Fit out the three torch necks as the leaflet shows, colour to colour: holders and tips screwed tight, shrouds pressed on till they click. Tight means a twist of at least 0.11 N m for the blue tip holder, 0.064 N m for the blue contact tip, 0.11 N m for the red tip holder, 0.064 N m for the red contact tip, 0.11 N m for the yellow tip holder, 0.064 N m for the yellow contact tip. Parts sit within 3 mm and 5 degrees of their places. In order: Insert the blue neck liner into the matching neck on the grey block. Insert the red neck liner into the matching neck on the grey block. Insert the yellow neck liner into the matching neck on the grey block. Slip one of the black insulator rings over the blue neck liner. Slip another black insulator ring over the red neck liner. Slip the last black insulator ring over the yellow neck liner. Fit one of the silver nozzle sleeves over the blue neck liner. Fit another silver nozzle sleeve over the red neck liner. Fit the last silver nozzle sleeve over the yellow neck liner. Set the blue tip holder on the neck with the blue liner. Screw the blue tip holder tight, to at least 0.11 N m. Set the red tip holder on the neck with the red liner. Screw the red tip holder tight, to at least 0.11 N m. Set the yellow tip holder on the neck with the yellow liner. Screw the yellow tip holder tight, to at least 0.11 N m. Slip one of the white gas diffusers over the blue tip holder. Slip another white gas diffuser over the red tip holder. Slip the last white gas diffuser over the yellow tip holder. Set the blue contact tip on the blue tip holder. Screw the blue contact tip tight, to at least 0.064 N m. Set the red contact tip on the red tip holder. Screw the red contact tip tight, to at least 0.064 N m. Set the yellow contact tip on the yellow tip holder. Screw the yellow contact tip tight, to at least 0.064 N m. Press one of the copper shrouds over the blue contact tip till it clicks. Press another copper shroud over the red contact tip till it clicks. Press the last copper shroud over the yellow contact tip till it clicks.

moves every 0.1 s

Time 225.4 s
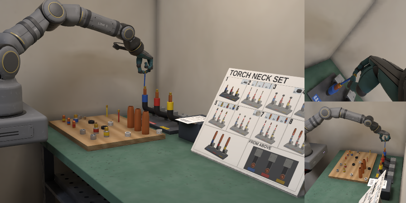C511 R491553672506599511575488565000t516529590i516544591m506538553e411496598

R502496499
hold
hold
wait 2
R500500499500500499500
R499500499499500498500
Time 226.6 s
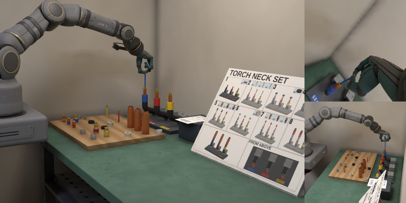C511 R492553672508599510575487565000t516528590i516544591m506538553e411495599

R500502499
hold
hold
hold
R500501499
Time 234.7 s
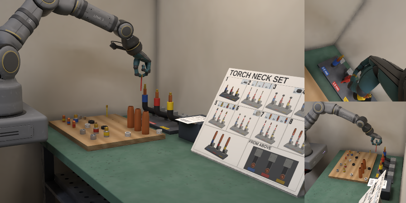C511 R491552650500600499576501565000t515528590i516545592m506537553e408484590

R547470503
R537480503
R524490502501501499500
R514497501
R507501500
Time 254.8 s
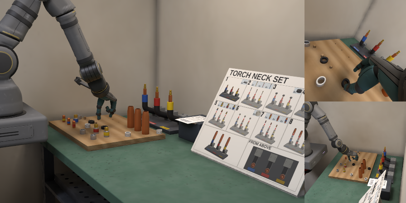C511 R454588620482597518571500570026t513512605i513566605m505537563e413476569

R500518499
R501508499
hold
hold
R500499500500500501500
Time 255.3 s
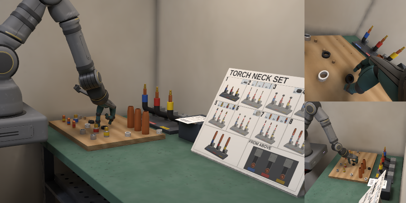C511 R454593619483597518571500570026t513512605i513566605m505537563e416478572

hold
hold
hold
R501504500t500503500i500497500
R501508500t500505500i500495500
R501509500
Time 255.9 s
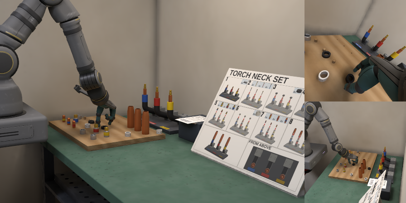C511 R454594620482597518571500570023t513514605i513564605m505537563e417479573

R500507500t500505500i500495500
R500504500t500505500i500495500
Rt500505500i500495500
Rt499505500i499495500
Rt499506500i499495500
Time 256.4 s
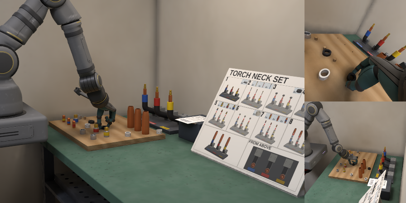C511 R454596620482597518571500570015t513519605i513557605m505537563e418480574

Rt499506500i500495500
Rt499503499i500498499
Rt500507498i501494498m500500499
Rt500511497i501491497m500500497
Rt501513496i502489497
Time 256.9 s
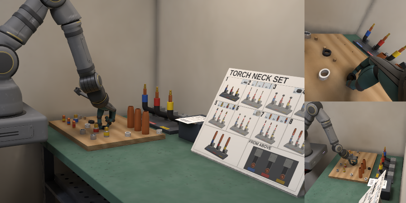C511 R454596620482597518571500570011t513522605i513555605m505537562e418480574

R501499500t500508498i501493498m500500497
R501492500t500505499i501496499m500500497
R501481500
R504466505m500500497
R508454512500501500500
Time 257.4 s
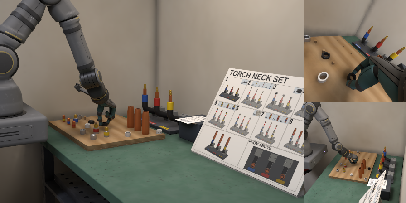C511 R454591620482597518571500570011t513522605i513555605m505537558e415477571

R516448522
R523447530500502500500
R529450537
R532453542501502500500
R533458545500503500500
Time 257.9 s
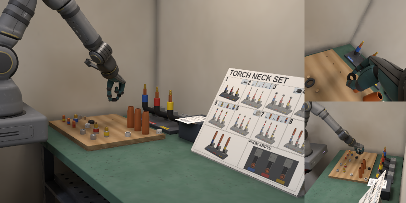C511 R463569633482597519572500569011t513522605i513555605m505537556e409473568

R534462547500503500500
R535465548
R536468549500502500500t500507498i500493498m500500499
R538473551501502500500t501508498i501492498
R538478552501503500500t501509498i501491498m500500498
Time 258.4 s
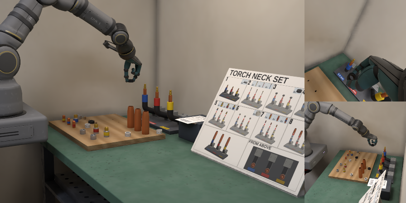C511 R478555653482597519575501567011t513522604i513555605m505537556e411480581

R537489550t501510498i502490498
R532500545t501511497i502489497m500501498
R523513532
R514520519501500499500
R506519507
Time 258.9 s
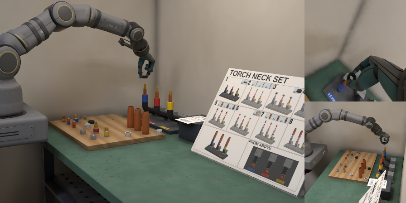C511 R490555671483597519576501565011t513523604i513554605m505538553e420498593

R503513502t501509498i501491497m500500499
R501507499t500505499i500494499
R501503499t500504499i500496499m500500501
Rm500500502
Rm500499503
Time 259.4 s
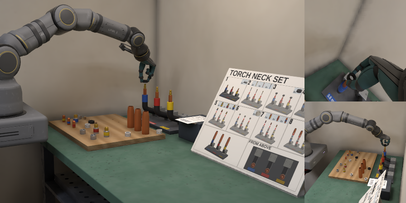C511 R491559671483597520576500565012t514522604i513555605m505538554e421499594

hold
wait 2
R500500499
R500501499
R500502499
R501504499
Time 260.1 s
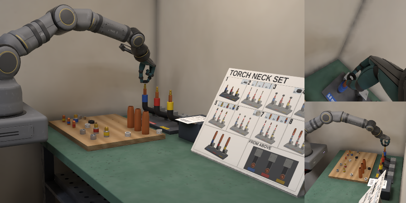C511 R491559671483597520576499565011t514522604i513555605m505537555e421499594

R501506499
R500507499
R500507500
R500506500
R500506500
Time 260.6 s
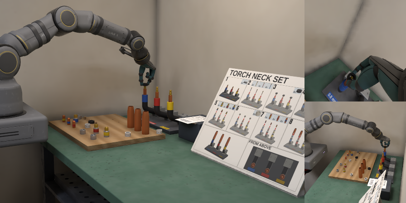C511 R491562671483597520576500565011t514522604i513555605m505537555e422500594

R500506499
R500506499
R501505499
R501504499
R501504499
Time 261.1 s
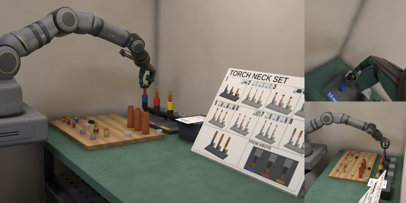C511 R491565671483597520576500565011t514522604i513555605m505537555e422501594

R500503499
R500503499
R500503500
R500503500
R500503500
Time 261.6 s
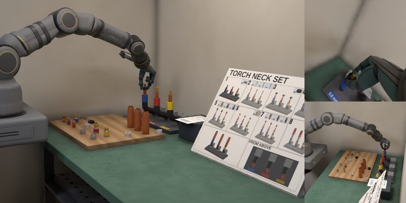C511 R491566671483597520576500565011t514522604i513555605m505537555e422502594

R500504499
R500506499
R500507499
R500507499
R501506499
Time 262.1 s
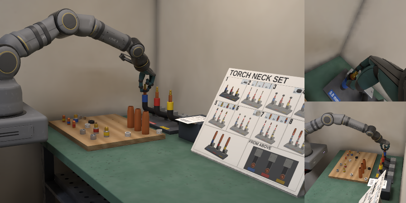C511 R491569671483597520576500565011t514522604i513555605m505537555e423502595

R501506499
R501506499
R500507499
hold
R500503499
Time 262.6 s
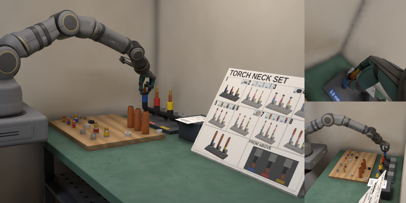C511 R491572671483597520576500565011t514522604i513555605m505537555e423504595

hold
hold
Rt500503499i500496499
R501499500t500501500i500499500
R501498500t500499500i500501500
R500496499t500499500i500502500
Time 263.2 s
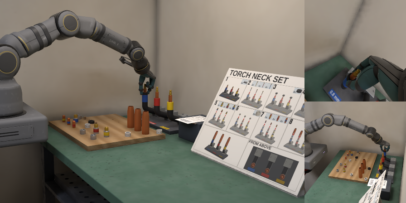C511 R491572671483597520576500565013t513521604i513556605m505537555e423504595

R500490499t500498500i500502500
R500481499t500497500i500503500
R500468499t500493500i500507500m500500502e493490501
R499458499t500493500i500508500m500499503
R491458495i500507500m500500505
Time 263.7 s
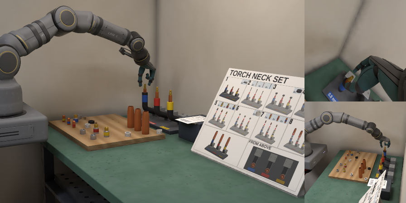C511 R491563671483597520576499565021t513515604i513562605m505536557e421500595

R481466489m500500504
R466481480500499500500m500501504
R454495472
R446509468499498501500
R444519467499498501500
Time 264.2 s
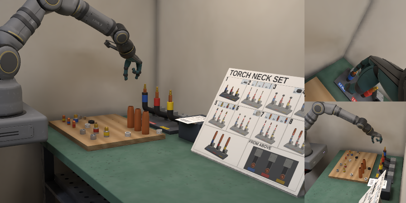C511 R477555663484597520575499566026t513513604i513566605m505537562e411483587

R445526468
R447530469499498501500
R449533470
R453536472499498501500
R460536475499498500500
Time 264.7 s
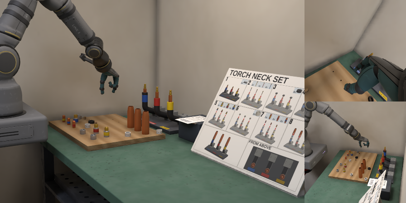C511 R452569650483597519573500568026t513513604i513566605m505537562e406474575

R467534478
R472530482
R474532485500499501500
R475539487
R480541490501499501500
